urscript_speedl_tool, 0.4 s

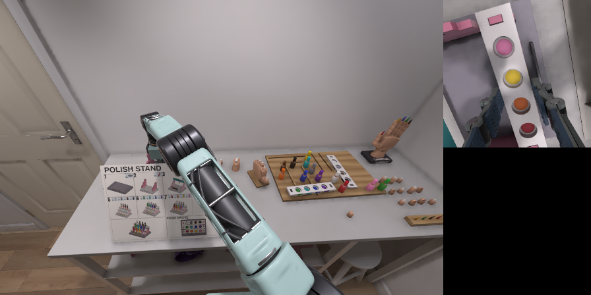R -267 643 581, 0 100 0, 5 0 -100, 43. Base. Head -2 40. Camera 713, 0 65 76, 100 0 0

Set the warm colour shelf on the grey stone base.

speedl(in_tool([0.000, 0.000, 0.002, 0.00, -0.01, 0.00]), a=5)
rq_move(157)
set_base([0.000, 0.000, 0.000])
set_head([0.00, 0.00])
